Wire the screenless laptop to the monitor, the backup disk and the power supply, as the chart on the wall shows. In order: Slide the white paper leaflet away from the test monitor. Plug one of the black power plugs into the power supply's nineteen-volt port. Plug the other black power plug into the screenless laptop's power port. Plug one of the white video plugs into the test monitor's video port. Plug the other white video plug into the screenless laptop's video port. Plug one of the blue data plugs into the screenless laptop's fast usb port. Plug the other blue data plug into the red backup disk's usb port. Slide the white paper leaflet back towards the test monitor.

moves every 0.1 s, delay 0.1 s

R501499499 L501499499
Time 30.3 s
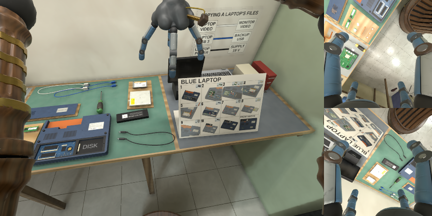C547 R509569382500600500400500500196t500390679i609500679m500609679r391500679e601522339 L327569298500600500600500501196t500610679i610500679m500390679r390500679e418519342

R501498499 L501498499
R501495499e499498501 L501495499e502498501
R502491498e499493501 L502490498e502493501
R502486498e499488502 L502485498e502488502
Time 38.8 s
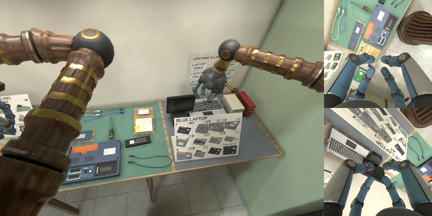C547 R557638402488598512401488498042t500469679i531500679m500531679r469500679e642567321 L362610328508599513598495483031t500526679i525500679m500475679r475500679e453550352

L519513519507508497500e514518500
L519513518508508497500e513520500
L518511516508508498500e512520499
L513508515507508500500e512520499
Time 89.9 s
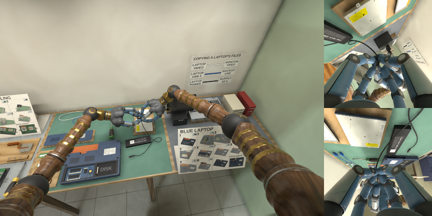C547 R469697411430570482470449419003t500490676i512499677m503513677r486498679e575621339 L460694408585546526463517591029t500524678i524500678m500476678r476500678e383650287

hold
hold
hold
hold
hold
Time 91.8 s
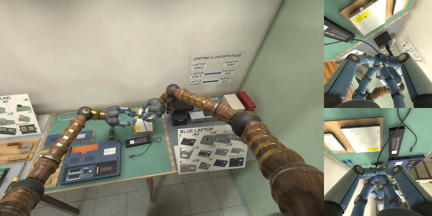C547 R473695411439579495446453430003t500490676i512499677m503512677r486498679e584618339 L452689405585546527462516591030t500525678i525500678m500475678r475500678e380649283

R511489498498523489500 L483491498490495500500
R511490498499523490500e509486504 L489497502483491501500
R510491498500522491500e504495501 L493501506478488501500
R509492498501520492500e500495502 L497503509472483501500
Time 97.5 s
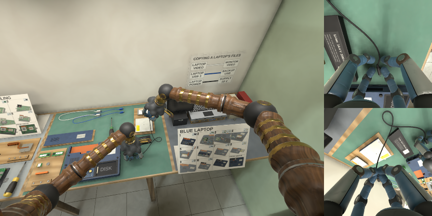C547 R480689412463591521409470470003t500490676i512499677m503512677r487498679e593607342 L456732363500600500582500443026t500523679i523500679m500477679r477500679e391658281

Lt500496497i492500496m500508496r508500496
Lt500495497i492500496m500509495r510499495
hold
hold
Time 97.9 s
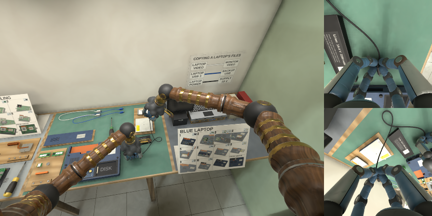C547 R480689412463591521409470470003t500490676i512499677m503512677r487498679e593607342 L456732363500600500582500443011t500515677i513500676m501484677r485502677e391658281

Lm498507497
hold
Lm498507497
hold
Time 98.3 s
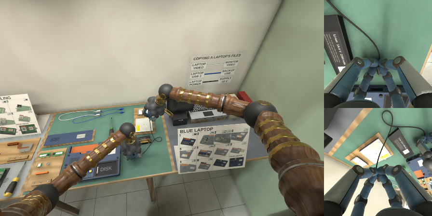C547 R480689412463591521409470470003t500490676i512499677m503512677r487498679e593607342 L456732363500600500582500443009t500513677i512500677m502485678r486502678e391658281

hold
hold
hold
hold
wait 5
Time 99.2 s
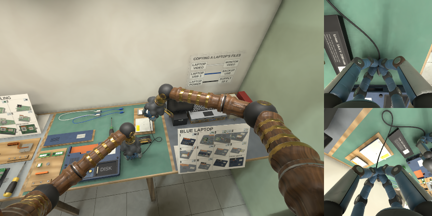C547 R480689412463591521409470470003t500490676i512499677m502512677r487498679e593607342 L456732363500600500582500443009t500513677i512500677m502485678r486502678e391658281

hold
hold
hold
hold
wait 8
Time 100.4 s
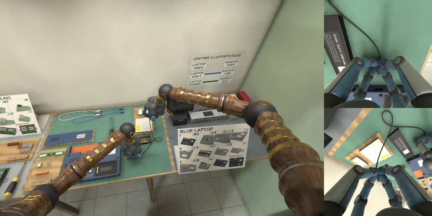C547 R480689412463591521409470470003t500490676i512499677m502512677r487498678e593607342 L456732363500600500582500443009t500513677i512500677m502485678r486502678e391658281

hold
hold
hold
hold
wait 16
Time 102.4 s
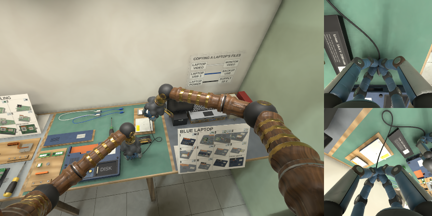C547 R480689412463591521409470470003t500490676i512499677m502512677r487498678e593607342 L456732363500600500582500443009t500513677i512500677m502485678r486502678e391658281

hold
hold
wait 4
R502498499 L501499499
R506494496499501499500 L501495499
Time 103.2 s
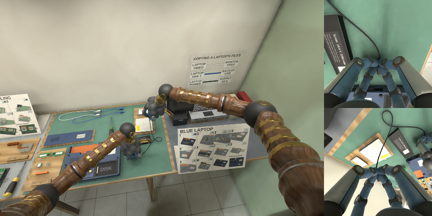C547 R480689412463591521409470470003t500490676i512499677m502512677r487498679e593607342 L456732363500600500582500443009t500513677i512500677m502485678r486502678e391658281

R512488493499502499500 L501489499
R518481490498503498500 L500482499t500498499i497500498e496495506
R523477489497503497500 L501477499500501500500t500497499i496500498m498507497r507498497e495493508
R524475488497503497500 L501474500500506500500e494491511
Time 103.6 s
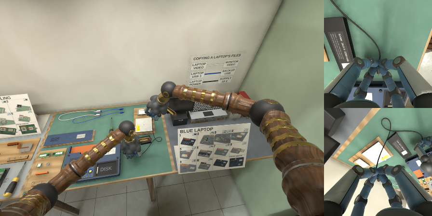C547 R486683409466592520408472474003t500490676i512499677m502512677r487498679e598604341 L455727363500600500582500443007t500513677i511500676m502486678r487502677e390657281

R525476488497503497500 L502471503501513499500t500499500i499500500m498503498r503498498e491487515
R524476488497503497500 L503465507502525499500t500501500i501500500m498502498r502498498e484478524
R524476488497503497500 L505460509502536499500m499502499r502498499e480469532
R524476488497503497500 L506456511502541499500m499503499e480464535
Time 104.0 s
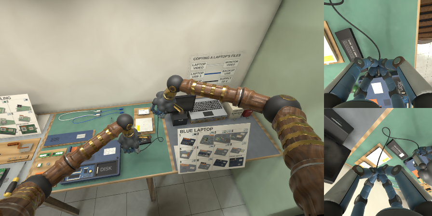C547 R497673404471594519405475479003t500490676i512499677m502512677r487498679e607598340 L457713365501600502562501422008t500513677i512500677m501486678r487501678e384651287

R524475487497504497500 L506453512502542499500t500499500i499500500e482461535
R524475487497504497500 L506451512503542499500t500496498i495500497m499507496r507499496e484459535
R525475488497503497500 L507449513503542499500i494500497r508499496e486458533
R524475488497503497500 L507448513504542500500t500499500i499500500m499504498r504499498e490457532
